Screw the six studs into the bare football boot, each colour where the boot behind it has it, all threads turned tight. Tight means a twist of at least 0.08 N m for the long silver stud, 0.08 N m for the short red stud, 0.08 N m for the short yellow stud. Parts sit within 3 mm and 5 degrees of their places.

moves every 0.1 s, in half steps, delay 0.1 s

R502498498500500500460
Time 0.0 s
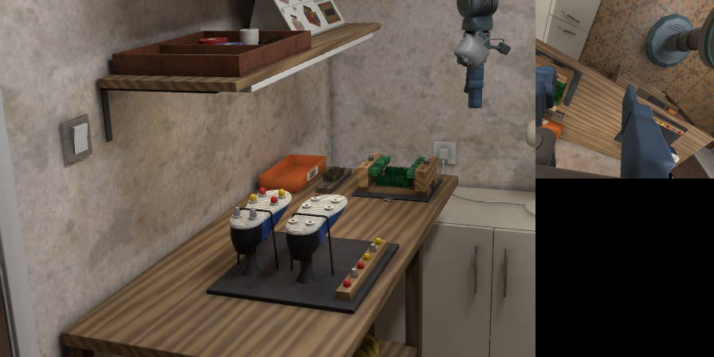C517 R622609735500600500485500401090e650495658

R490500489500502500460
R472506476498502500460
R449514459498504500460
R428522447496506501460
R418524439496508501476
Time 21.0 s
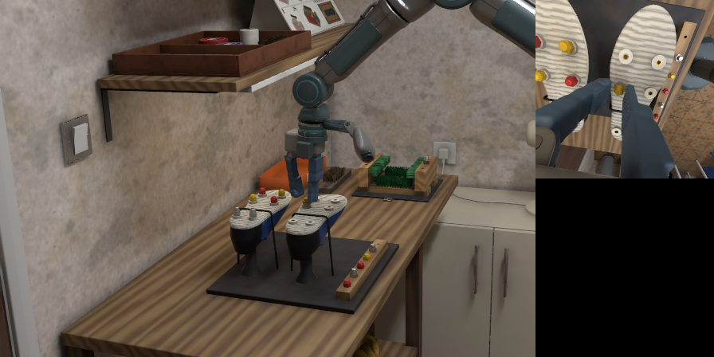C517 R515646677494600502591506459023e590526646

R502508508513390494500
R498512506512414495500
R498512502507444497500
R498506499504472499500
R501502498
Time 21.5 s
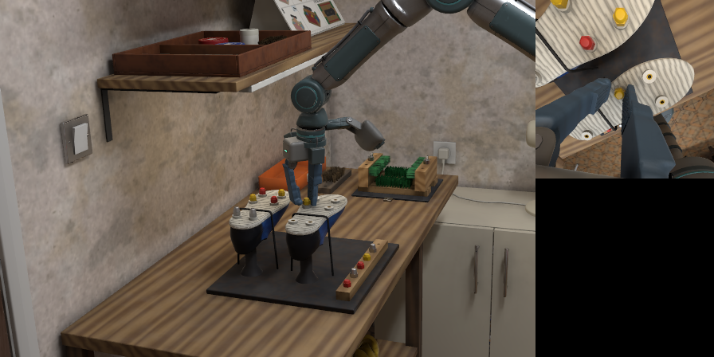C517 R514648679495600506593503537023e589528646

hold
hold
R501502498500508500487
R502502496497518501500
R502502494495540502500
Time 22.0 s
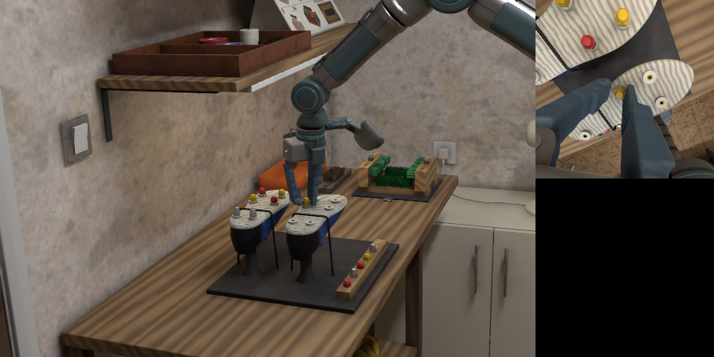C517 R514648679495600507594502535023e588528646

R501502492492564504500
R500502492491590504500
R499502490489610505500
R498502490488618506496
R496502491487620507504
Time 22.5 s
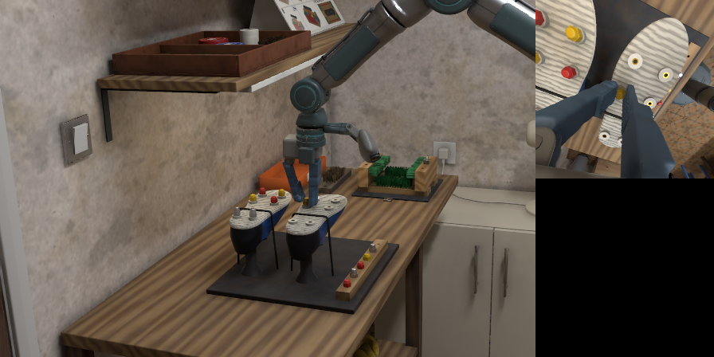C517 R514648678495600503592505461013e588528647

R494502492486620507500
R492502494485618507500
R491502496487618508500
R491502496488620508500
R490500498486620508500
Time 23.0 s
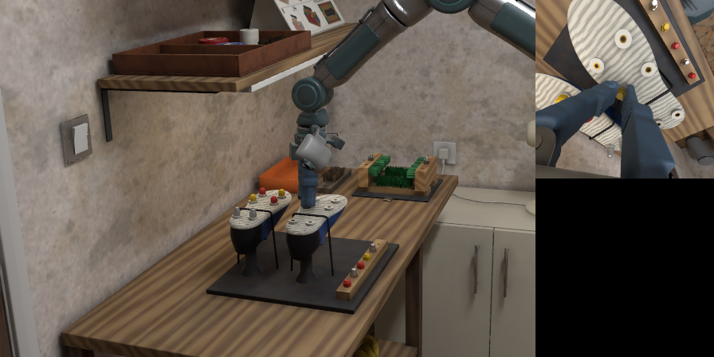C517 R513648677491600499505500400012e589528647

R492500501487618509500
R492500503488618508500
R493500504487618509500
R494500506487618507500
R498500508489620507500
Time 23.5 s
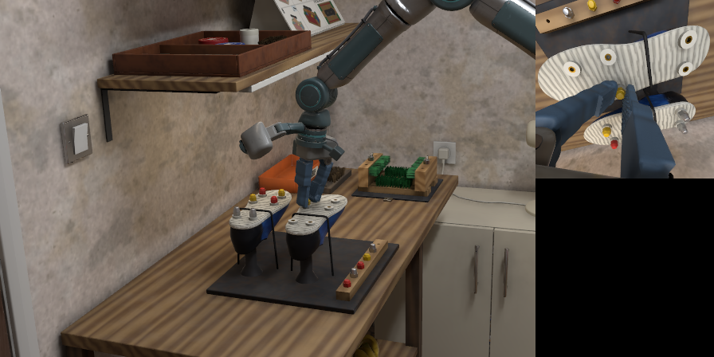C517 R511648677485599501414487451013e590527647

R500500508490620507500
R502500508488618508500
R503502507487618507500
R506502508490620507500
R508502507489620505500
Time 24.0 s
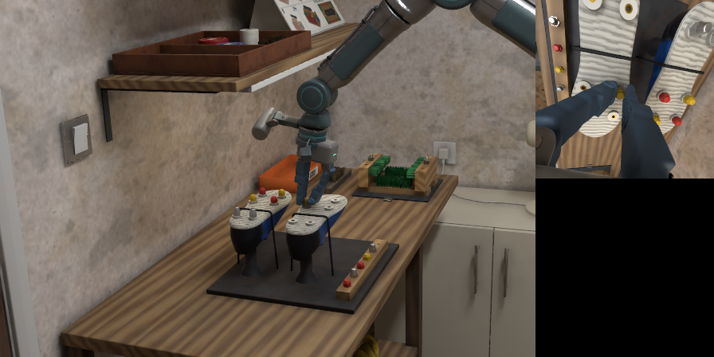C517 R511648679484599507419483557013e590526646

R509502505488620505500
R510502503488620505500
R510502501490610505500
R508504501494570503500
R504502500496526500500
